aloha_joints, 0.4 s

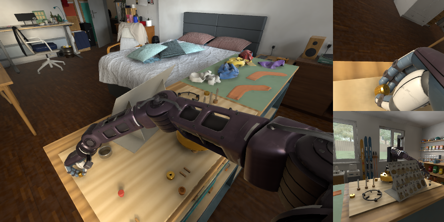R joints 80 27 -114 54 105 -25 -8, 651 -145 35, 0 0 -100, 87 50 0, 10, tips 13 27 104, 20 50 105, 6 48 105, -8 34 53, -18 33 48. Torso joints 745. Base. Camera 188 20 573, 39 -72 -58, -88 -48 -1
[1.390, 0.474, -1.986, 0.938, 1.828, -0.429, -0.133, 0.12, 0.013, 0.027, 0.104, 0.020, 0.050, 0.105, 0.006, 0.048, 0.105, -0.008, 0.034, 0.053, -0.018, 0.033, 0.048, 0.745, 0.000, 0.000, 0.000]

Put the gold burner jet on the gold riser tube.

[1.668, 0.634, -2.123, 1.330, 1.743, -0.467, 0.056, 0.00, 0.013, 0.037, 0.101, 0.019, 0.046, 0.103, 0.005, 0.043, 0.103, -0.008, 0.034, 0.050, -0.018, 0.033, 0.045, 0.747, 0.000, 0.000, 0.000]
